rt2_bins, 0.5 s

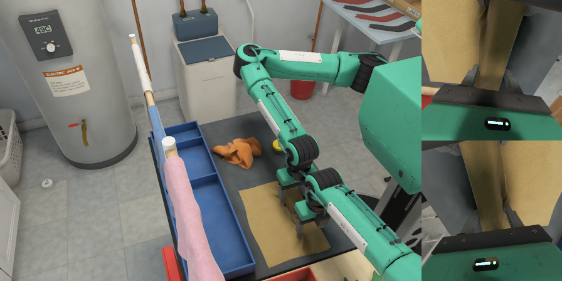R 438 -19 24, 0 -1 -100, 100 0 0, 62. L 440 101 25, 0 -1 -100, -100 1 0, 61. Base. Camera 831 517 923, -17 -68 -71, -95 29 -5

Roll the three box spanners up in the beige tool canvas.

0 148 128 153 128 128 127 124 148 128 153 128 128 128 131 128 128 128
